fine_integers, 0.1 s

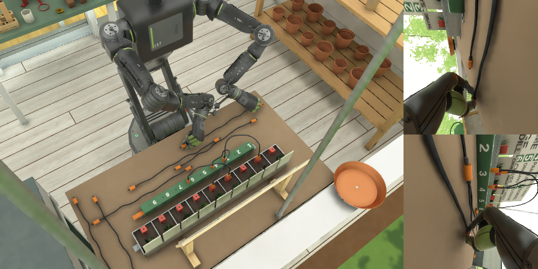R 439 -116 813, -11 -78 -62, 99 -15 2, 1, tips 15 36 124, 17 59 126, 7 45 63, -10 42 56, -22 41 51. L 440 300 817, 1 79 -61, -100 0 -3, 0, tips 12 -37 124, 22 -58 126, 7 -44 63, -10 -42 56, -22 -41 51. Base. Camera 1141 -536 2206, -43 31 -85, 55 83 3
43944,-11645,81292,18290,15468,-8686,70,1478,3645,12373,1678,5943,12612,674,4487,6282,-1002,4218,5606,-2186,4133,5110,43993,30021,81748,-16811,16480,7986,0,1235,-3704,12381,2186,-5799,12621,656,-4389,6322,-1011,-4166,5627,-2159,-4147,5123,0,0,0

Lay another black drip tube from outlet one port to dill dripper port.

43942,-11158,81936,19072,16183,-7890,0,1723,5265,11752,1943,3873,11808,674,4488,6270,-1009,4368,5536,-2175,4207,5129,43644,29332,81941,-17511,17437,7255,0,1694,-5490,11732,1980,-3756,11740,654,-4387,6280,-1050,-4198,5573,-2123,-4146,5111,5,-6,-1
